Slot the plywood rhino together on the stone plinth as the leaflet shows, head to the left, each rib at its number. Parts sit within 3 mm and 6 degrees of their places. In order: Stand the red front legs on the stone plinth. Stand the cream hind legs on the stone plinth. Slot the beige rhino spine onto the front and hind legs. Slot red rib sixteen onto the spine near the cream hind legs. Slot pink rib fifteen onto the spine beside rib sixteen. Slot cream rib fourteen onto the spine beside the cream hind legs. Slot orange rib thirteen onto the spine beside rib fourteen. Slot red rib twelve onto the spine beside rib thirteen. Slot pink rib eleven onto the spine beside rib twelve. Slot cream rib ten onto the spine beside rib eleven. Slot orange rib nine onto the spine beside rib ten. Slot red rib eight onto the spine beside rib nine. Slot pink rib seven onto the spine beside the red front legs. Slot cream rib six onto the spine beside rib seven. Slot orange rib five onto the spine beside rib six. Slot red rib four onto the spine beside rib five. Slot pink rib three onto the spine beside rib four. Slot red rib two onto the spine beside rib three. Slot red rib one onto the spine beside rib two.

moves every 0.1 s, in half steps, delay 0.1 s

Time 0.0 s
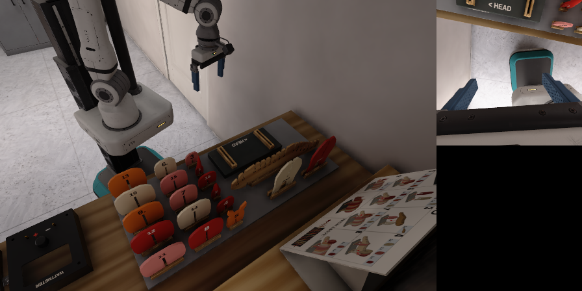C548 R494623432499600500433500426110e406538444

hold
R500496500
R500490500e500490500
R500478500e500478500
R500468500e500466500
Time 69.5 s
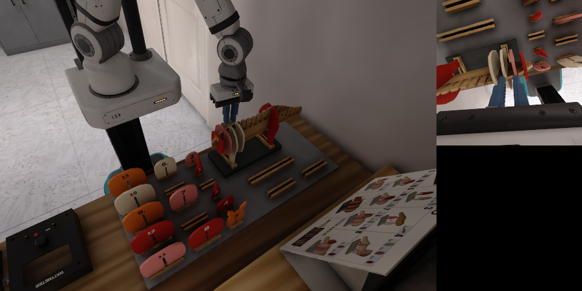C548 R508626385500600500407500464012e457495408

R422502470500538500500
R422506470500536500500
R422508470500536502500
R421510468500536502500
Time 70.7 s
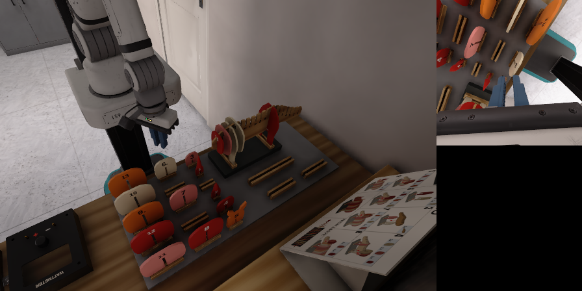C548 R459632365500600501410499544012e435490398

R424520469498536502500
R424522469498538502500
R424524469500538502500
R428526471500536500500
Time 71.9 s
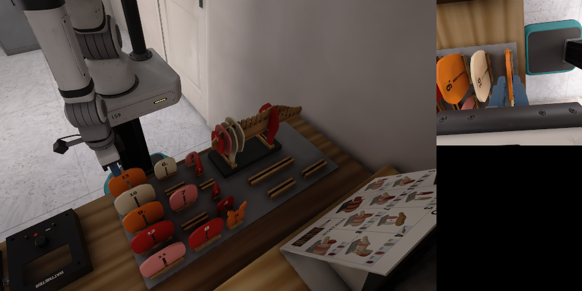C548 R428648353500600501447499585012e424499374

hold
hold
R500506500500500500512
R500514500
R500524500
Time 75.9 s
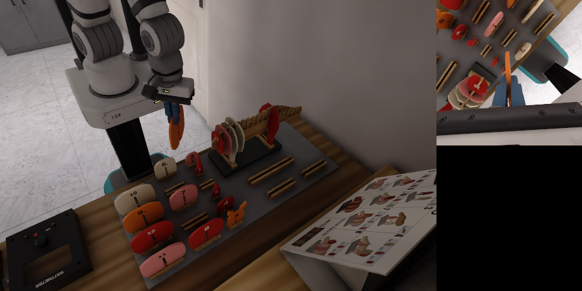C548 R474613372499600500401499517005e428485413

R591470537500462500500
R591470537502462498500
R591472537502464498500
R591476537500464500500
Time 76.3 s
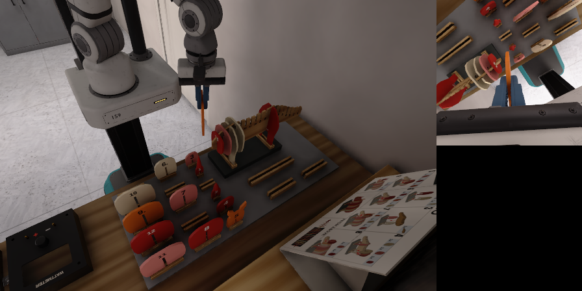C548 R493606379499600500401499489005e434486415

R591480537500462500500
R589488535502464500500
R581500532502468500500
R564514526500474498500
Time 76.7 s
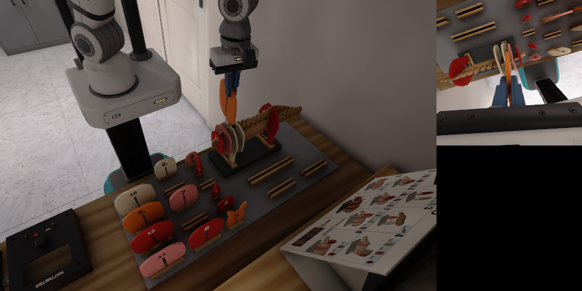C548 R510602386499600500406499465005e443488415

R545524519500478498500
R523524509500486498500
R508520503500492500500
R500510500
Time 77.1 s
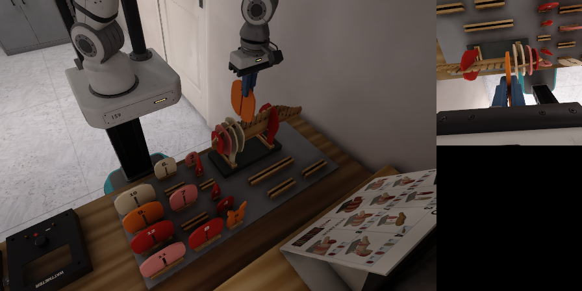C548 R522605391499600500414499448005e452491415

hold
hold
hold
R500504500
R500508502
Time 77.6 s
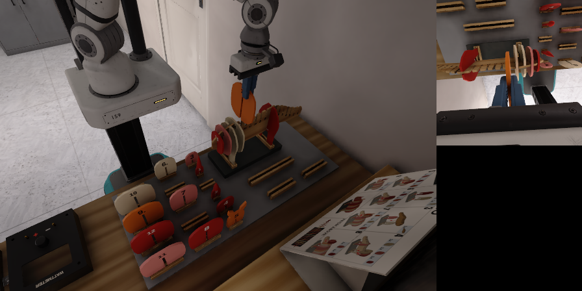C548 R522607391499600500415499447005e453492414

R500516502
R500526502
R500536500
R500538500
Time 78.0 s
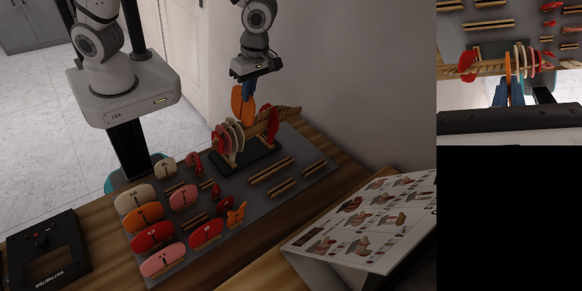C548 R522611392499600500415499447005e455493414

R500536500
R500534500
R500538500
R500544500
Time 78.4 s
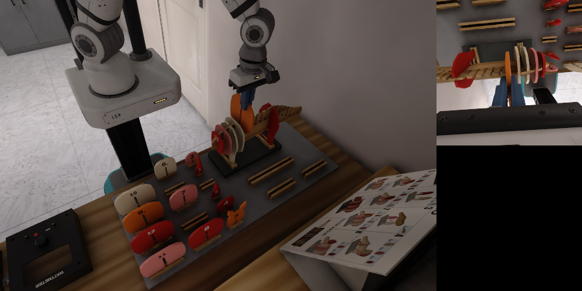C548 R522619392499600500415499447005e459495412

R500546500
R500544500
R500540500
R500536500
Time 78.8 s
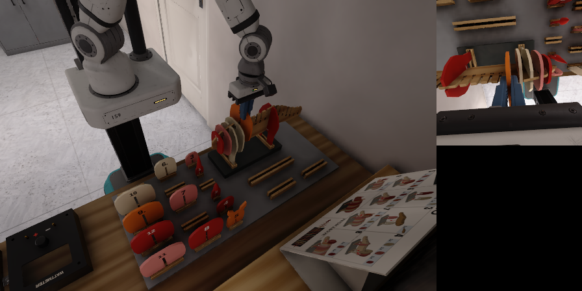C548 R522628392499600500415499447005e465499410

R500534500
R498534500
R500530500
R500522500
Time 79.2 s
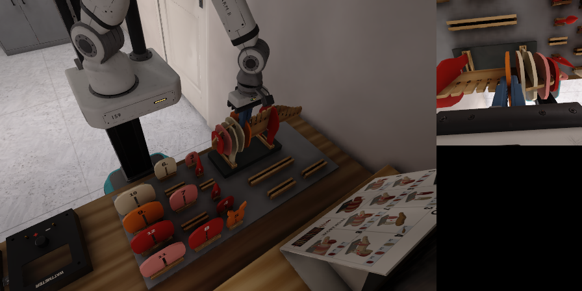C548 R522636392499600500415499447005e470503409

R500512500
hold
hold
R500502500500500500510
R498502500500500500507
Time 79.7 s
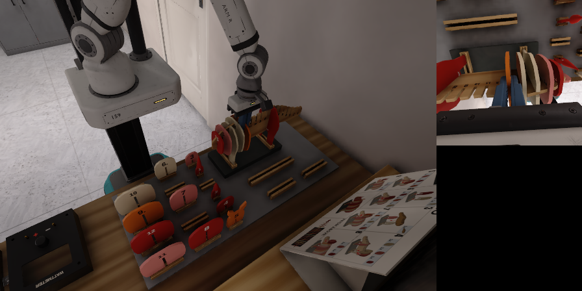C548 R523639391499600500415499447005e472504408

hold
hold
hold
R500500500
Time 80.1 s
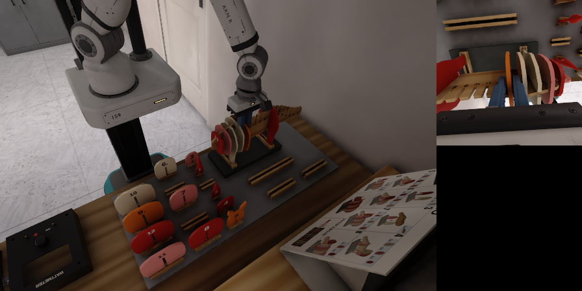C548 R522639391499600500415499447012e472504408

R500494500
R500484500
R500468500
R500450500500504500500
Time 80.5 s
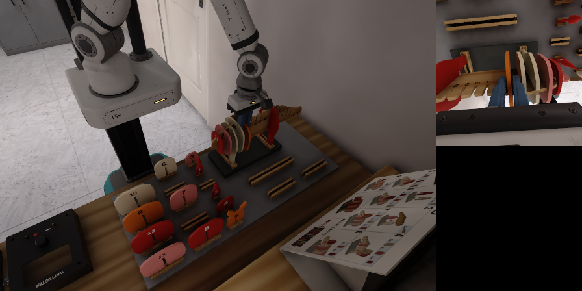C548 R522637391499600500415499447012e471504408

R491442489500512500500
R474442469500524500500
R459456449500532500500
R450476436500536500500
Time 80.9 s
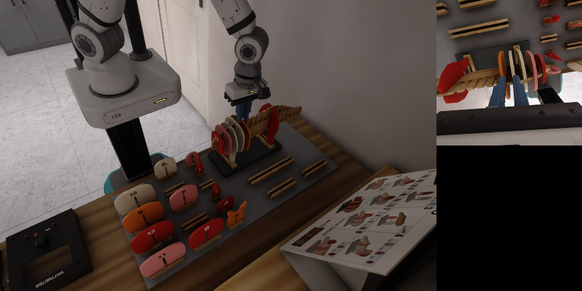C548 R519625387499600500409499458012e463498409

R445494430500538500500
R441502429500538500500
R441508429500536500500
R441512431500536500500
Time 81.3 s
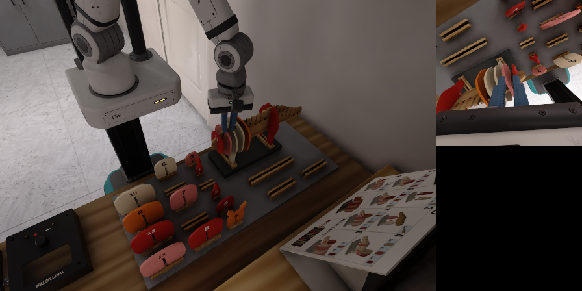C548 R507624373500600501401500484012e455495404

R441516431500536502500
R443518431498538502500
R443520431498538500500
R441522431498536500500
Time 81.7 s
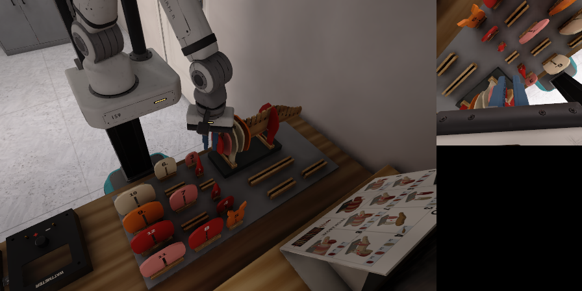C548 R495628358499600501401499511012e451496396

R441522431500536500500
R443522431500536500500
R443524431500536500500
R443524431498536500500
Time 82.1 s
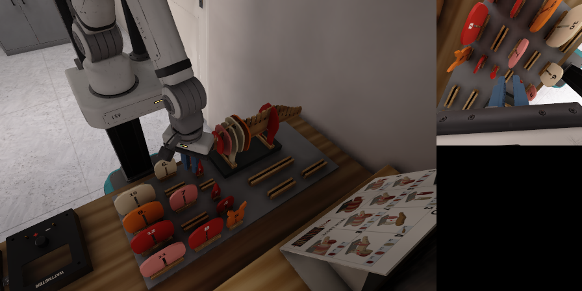C548 R483632343500600501407499537012e448499386

R443524431498538502500
R443522433498538502500
R443524433500536500500
R443526433500536500500
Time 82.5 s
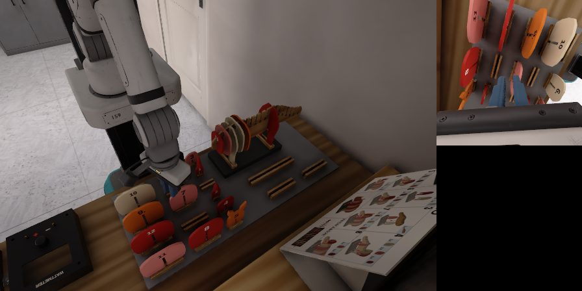C548 R471638328499600501421499561012e444503376

R445526434500536500500
R448526438498534500500
R455526447498528500500
R467524460500522500500
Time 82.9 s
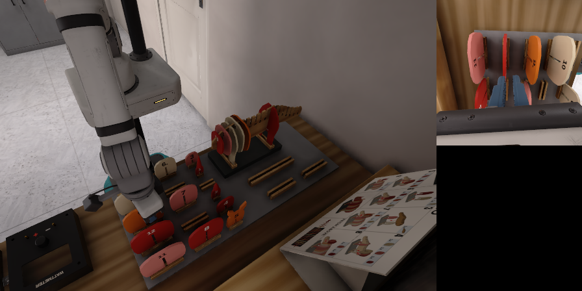C548 R459643315500600501439499579012e439508366

R479522474500516500500
R490520487
R498514498
hold
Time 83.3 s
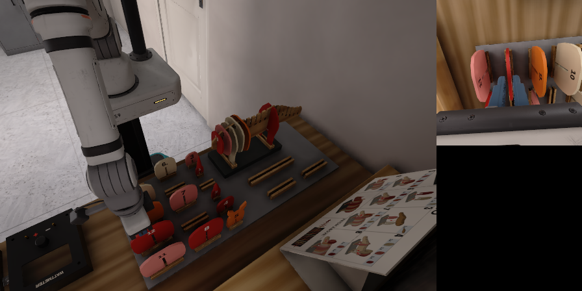C548 R455648310500600501447499585012e437513360

hold
hold
R500506500500500500512
R500514500
R500524500
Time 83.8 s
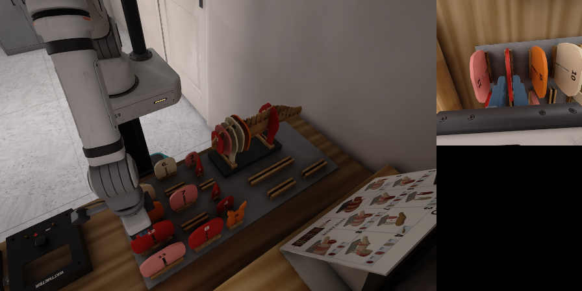C548 R456649310500600501447499584012e437514359

R500528500
R500530500
R500526500
R500518500
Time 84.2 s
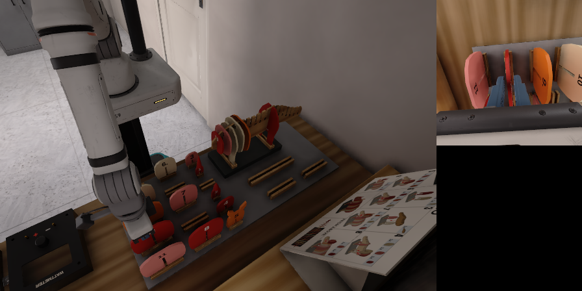C548 R456654310500600501447499585020e438517356

R500510500
R500504500
hold
hold
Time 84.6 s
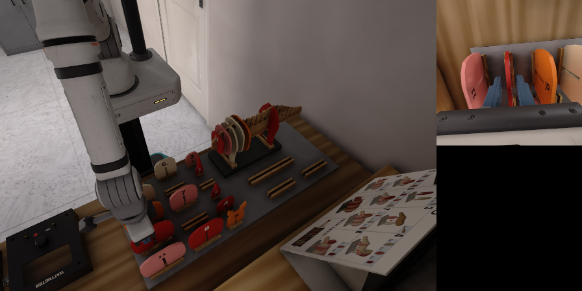C548 R456657310500600501447499584024e439519355

R500500500500500500476
hold
hold
hold
hold
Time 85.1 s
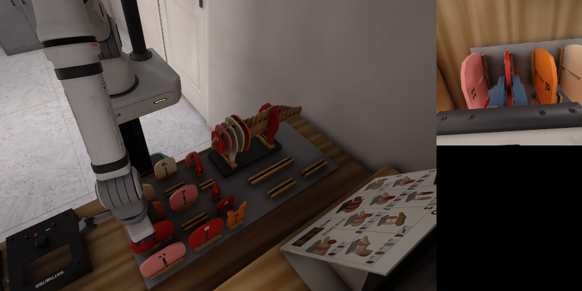C548 R456657310500600501447499584006e439519355

hold
R500498500
R500492500
R500484500
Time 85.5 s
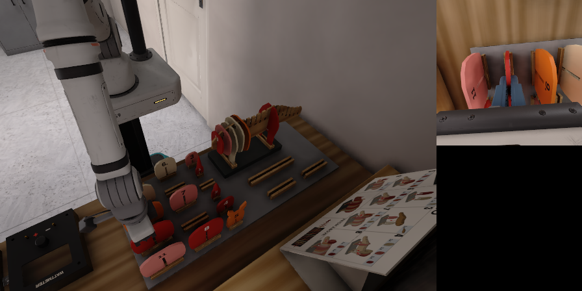C548 R456657310500600501447499584005e439519355

R500470502
R501456504500496500500
R507442509500486500500
R514432518500476500500
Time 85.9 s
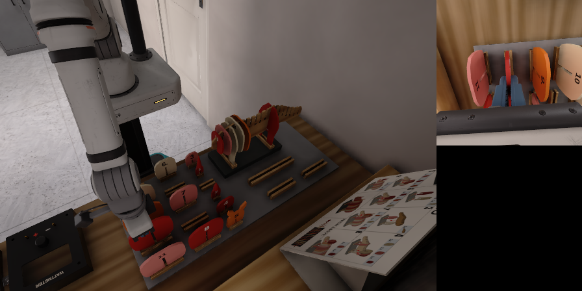C548 R456650310500600501445499583005e438515358

R529426535500470500500
R541424549500466500500
R552430560502462500500
R557436565502462500500
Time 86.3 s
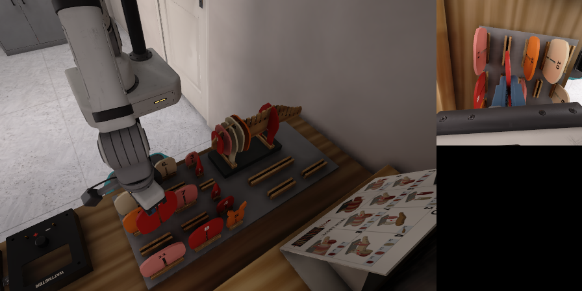C548 R463634319500600501427499568005e438505370

R559444571500464500500
R562448573500464500500
R564454575502462500500
R564458575502462500500
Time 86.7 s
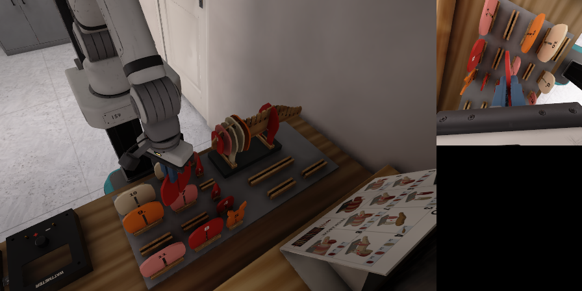C548 R475623334499600501411499546005e440497384

R564460577502464500500
R566460576500464500500
R566464576500462500500
R566466578502462500500
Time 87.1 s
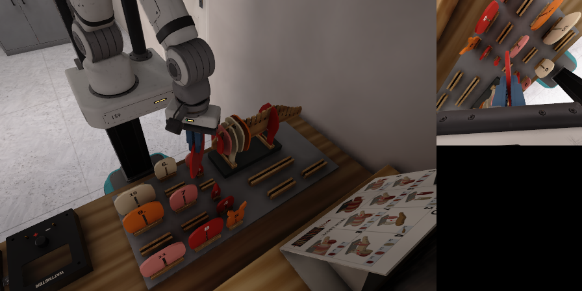C548 R489614350499600500402499520005e442492396

R566466578502462500500
R566468578502464500500
R568470578502464498500
R568472578500464498500
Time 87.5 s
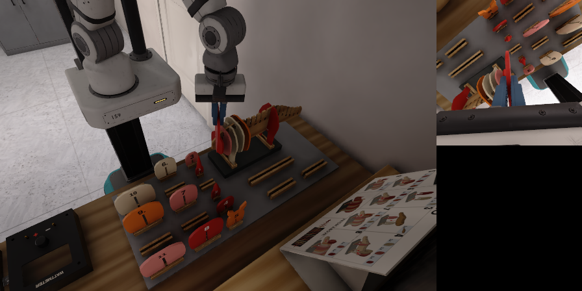C548 R503607367498600501400498492005e444490405

R569476580500462500500
R569480580502462500500
R566490576502464500500
R561500569502468500500
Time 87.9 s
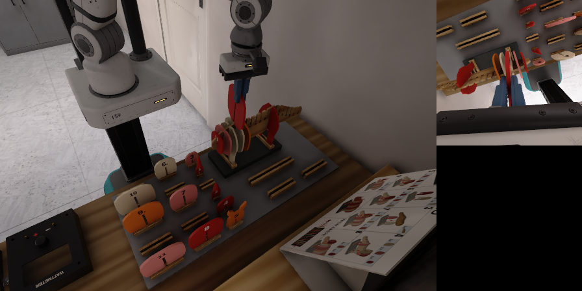C548 R518603383499600500406499465005e448490412

R547514556500474500500
R533524538500480498500
R517524520502486498500
R507518507502492500500
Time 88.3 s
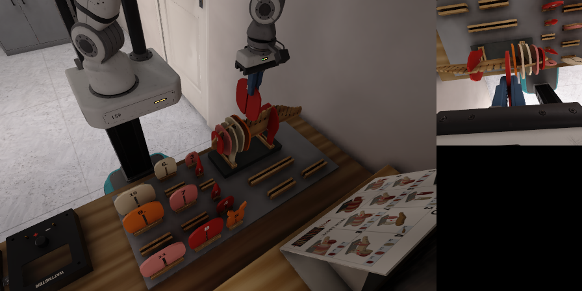C548 R527606394499600500414499449005e454493415

R500512500
R500504500
hold
hold
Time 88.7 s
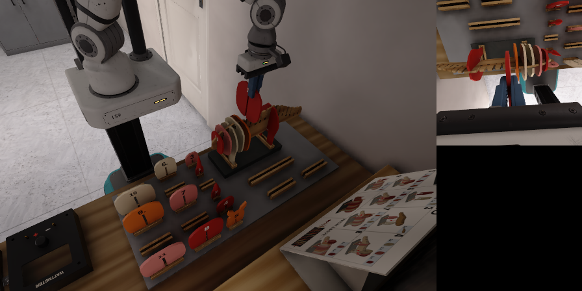C548 R527608394498600501415499447005e456494415

R502502500
R502508500
R502518500
R500528500
R500534500
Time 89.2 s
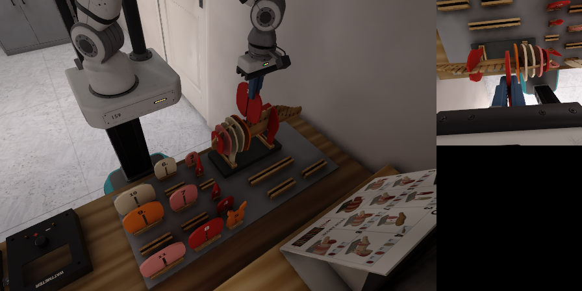C548 R527610394499600501415499447005e458494414

R500538500
R500536500
R498534500
R498536500
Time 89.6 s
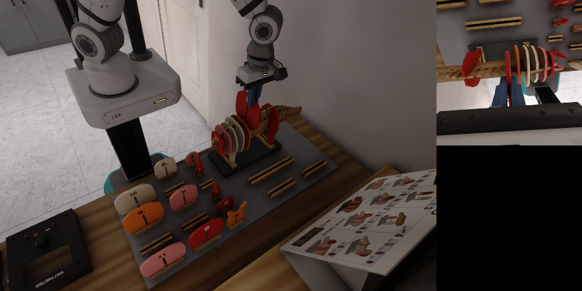C548 R527618394498600501415499447005e462497413

R500544500
R500546500
R500544500
R500538500
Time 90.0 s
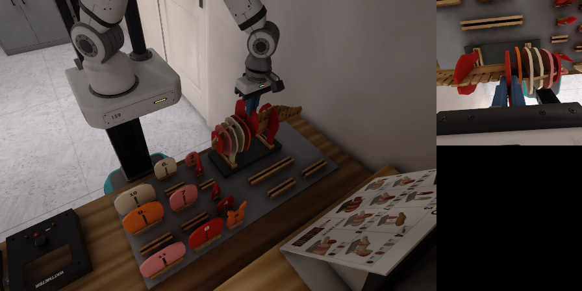C548 R527627394498600501415499447005e467500412

R500536500
R500534500
R498534500
R498530500
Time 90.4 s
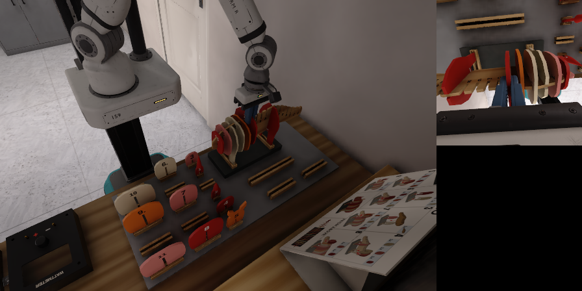C548 R527635394498600501415499447005e472504410

R500522500
R500512500
hold
hold
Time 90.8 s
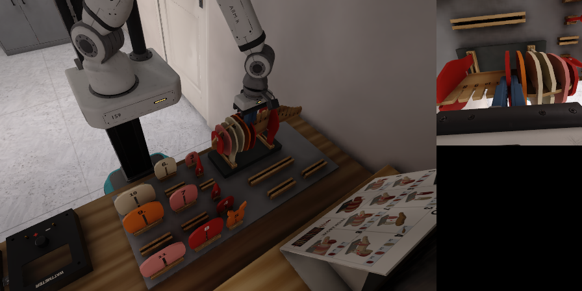C548 R527639394498600501415499447005e475506409

hold
hold
R500502500500500500510
R500502500500500500507
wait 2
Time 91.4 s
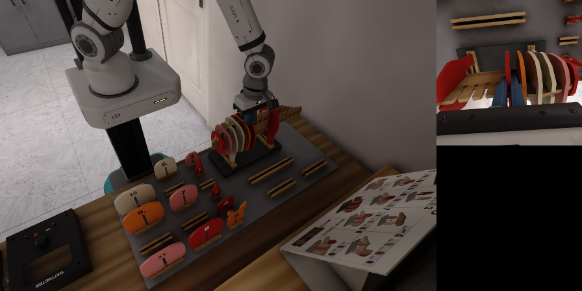C548 R527639394499600501415499447005e475506409

hold
hold
R500494500
R500484500
R500468500
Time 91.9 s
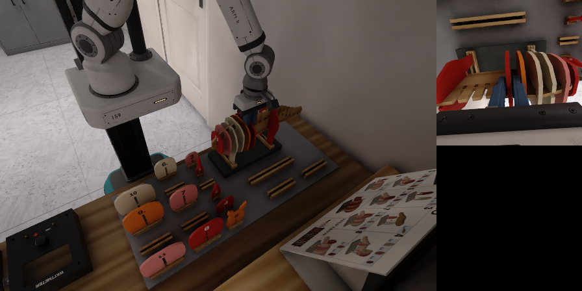C548 R527639394498600501415499447012e474506409

R500450498500502500500
R490442485500512500500
R475442461500524500500
R460456439500534500500
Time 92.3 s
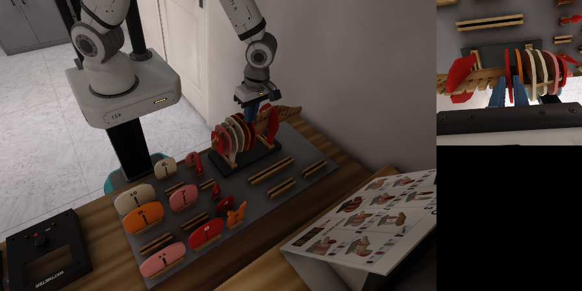C548 R526630393499600501413499450012e469501410

R452476423500536500500
R447494416500536500500
R445504414498536502500
R445510414498538502500
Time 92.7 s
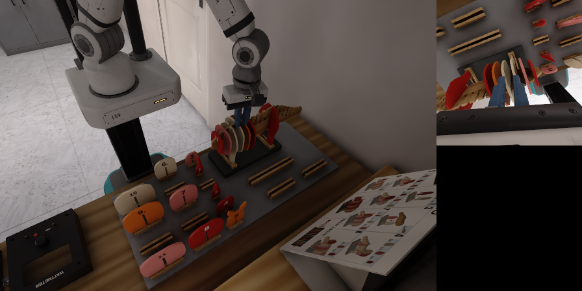C548 R517624378499600501404500473012e460498405

R445514416500538500500
R445516416500536500500
R445518416498536500500
R447520416498536500500
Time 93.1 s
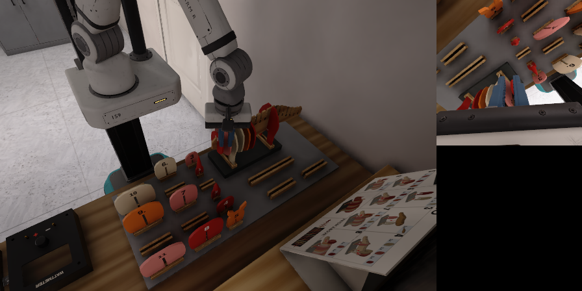C548 R505627360499600502400499501012e456498395

R447520416498536500500
R447522416498538500500
R445522418500538500500
R445524418500536500500
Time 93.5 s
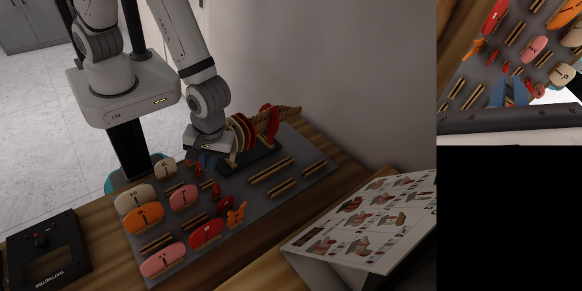C548 R494631342500600501404499528012e453501385

R447522416498536502500
R447524416498536502500
R447524418498536500500
R447524418498536500500
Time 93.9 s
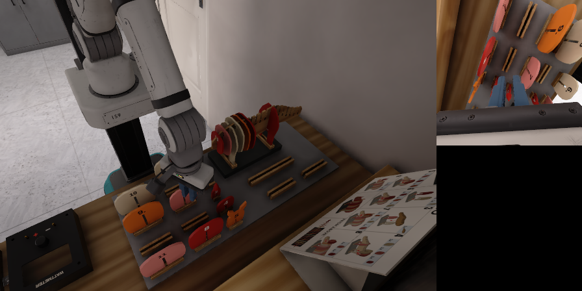C548 R483636325499600501415499553012e449507373

R447524418500538500500
R448526422500536500500
R450528426498534500500
R458526437498528500500
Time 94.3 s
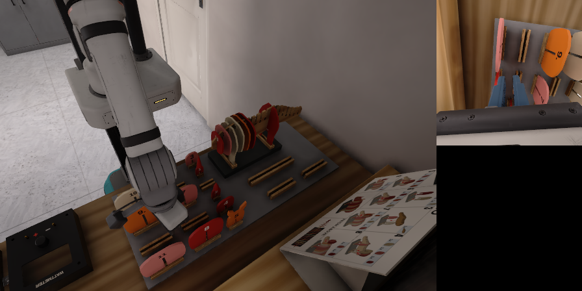C548 R472642307500600502432499574012e444514362

R468524452498522500500
R480522468500516500500
R492520485
R499514496
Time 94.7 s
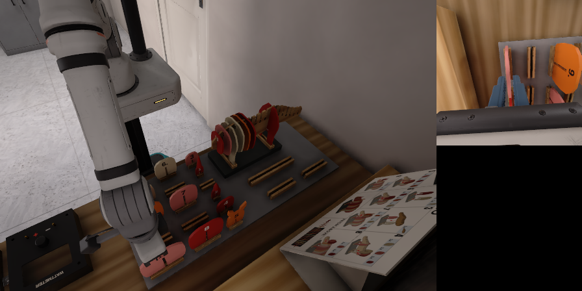C548 R465647296500600501446499584012e441520354

R500506502498500500500
hold
hold
hold
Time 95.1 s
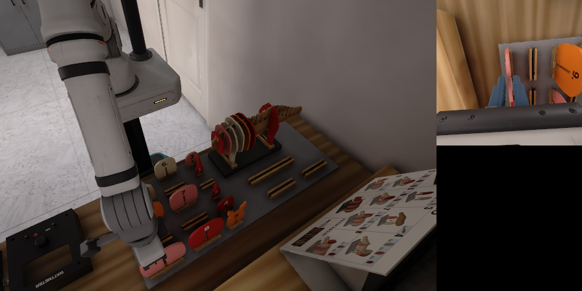C548 R465649296500600501447499585012e442522354

R500506500500500500512
R500514500
R500522498
R500528500
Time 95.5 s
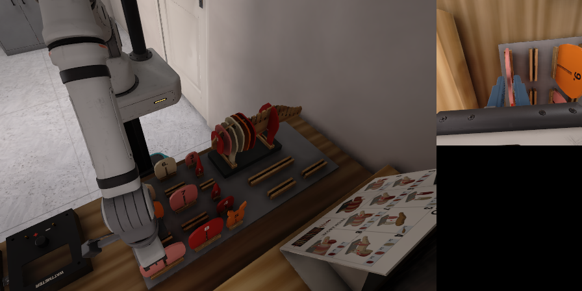C548 R465651296500600501447499585015e442522353

R500530500
R500526500
R500520500
R498512502
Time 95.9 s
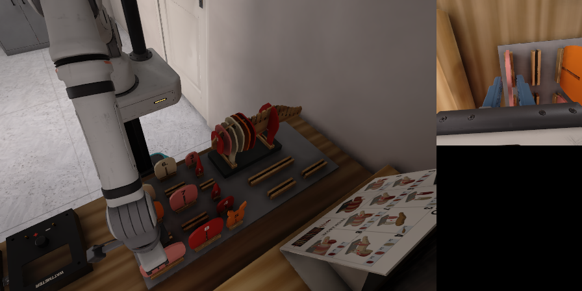C548 R465657296500600501447499585024e443526350

hold
R500500500
hold
hold
